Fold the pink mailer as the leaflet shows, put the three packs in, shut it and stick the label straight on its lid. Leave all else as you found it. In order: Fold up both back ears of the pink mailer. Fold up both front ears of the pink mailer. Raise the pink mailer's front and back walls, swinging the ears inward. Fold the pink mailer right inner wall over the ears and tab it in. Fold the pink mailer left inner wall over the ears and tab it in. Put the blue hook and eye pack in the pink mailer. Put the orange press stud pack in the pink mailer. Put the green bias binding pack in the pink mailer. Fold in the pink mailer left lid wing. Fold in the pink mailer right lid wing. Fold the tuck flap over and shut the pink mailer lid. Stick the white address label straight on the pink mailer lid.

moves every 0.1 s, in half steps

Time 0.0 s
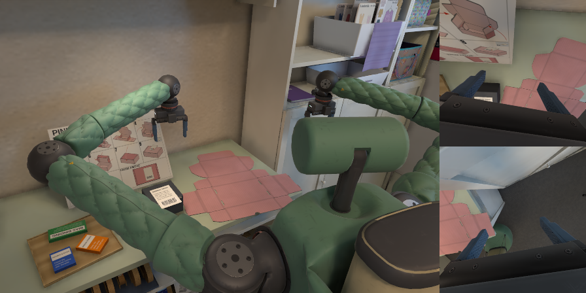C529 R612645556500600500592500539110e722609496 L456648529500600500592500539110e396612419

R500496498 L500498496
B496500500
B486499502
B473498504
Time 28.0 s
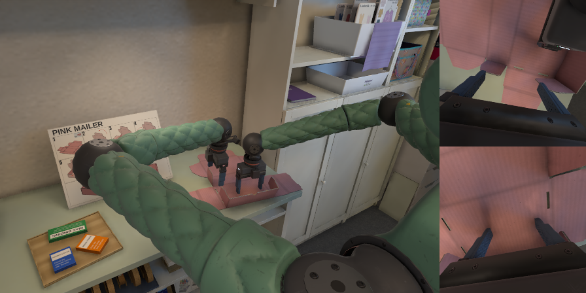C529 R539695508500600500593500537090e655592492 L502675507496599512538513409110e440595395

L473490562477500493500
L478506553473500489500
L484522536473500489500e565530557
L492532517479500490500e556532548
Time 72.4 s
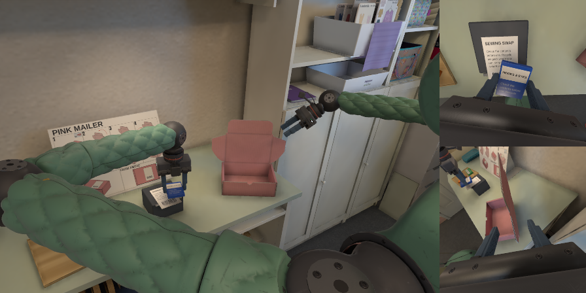C529 R571640538423564496498503600060e721593472 L470668469500600500595500530058e415587355

L593500553500510500500
L591496554502510500500e545506589
L593500551502510500500e551506593
L593498551502510500500e555514592
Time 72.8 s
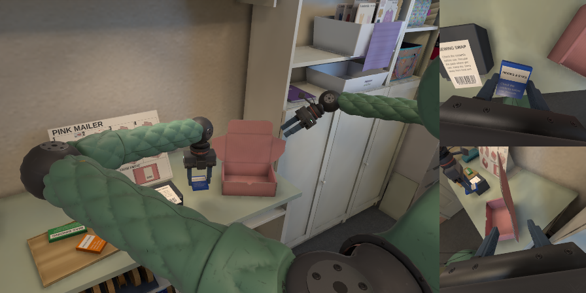C529 R572640538423564496498503600060e721594472 L491668482500600500597500523058e424587373

L593498553500510500500e559512590
L593498553500510498500e565510591
L593502553500510498500e566518585
L591498554502510500500e570514582
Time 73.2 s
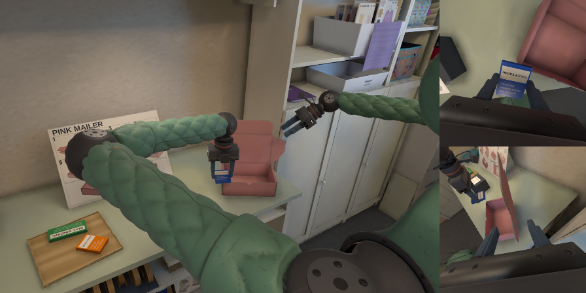C529 R572640538423564496498503600060e721593472 L512669495500600500599500515058e437588391

L593500551502510500500e574514580
L591496552502510500500
L591496554502510500500
L593502553502510500500e590520576
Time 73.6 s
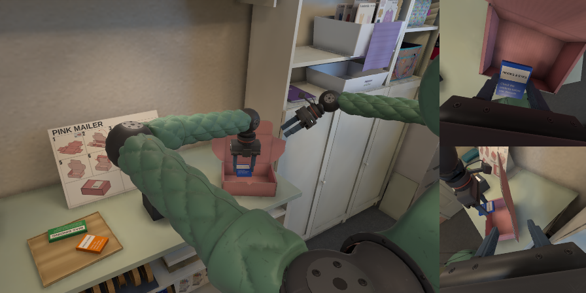C529 R572640538423564496498503600060e721593472 L533669507500600500600500508058e453590407

L586514550500510500500e591522570
L580528545500508500500e588534562
L551556526502506500500e561548539
L521576510e539556522
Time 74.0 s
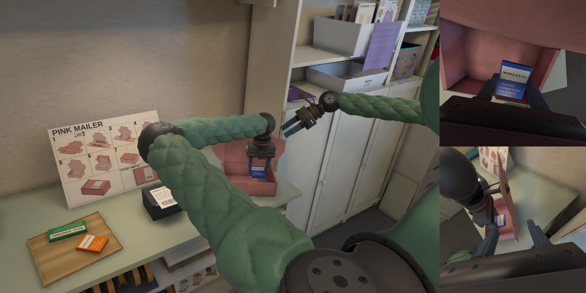C529 R572640538423564496498504600060e721593473 L547679515500600500600500502058e468595418

L502574500e528554515
L498562496e521544510
L498546496e517540506
L500530498e517532506
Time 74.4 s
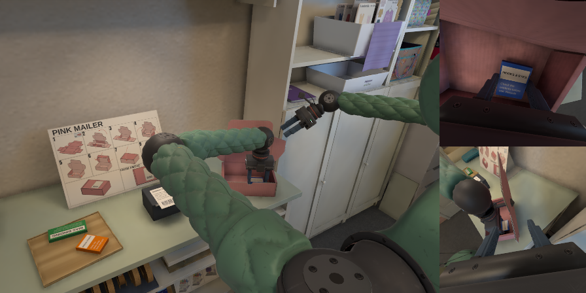C529 R571640538423564496498503600060e721593472 L547692516500600500600500502058e470603419

L500514498
hold
hold
hold
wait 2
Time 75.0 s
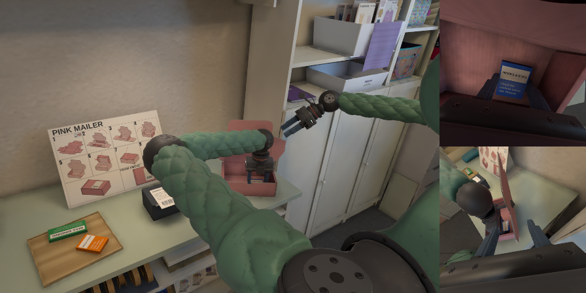C529 R571640538423564496498503600060e721593472 L547693516500600500600500502058e470604419

R496496496 L496496496
R495496495
hold
hold
L498496496500500500511
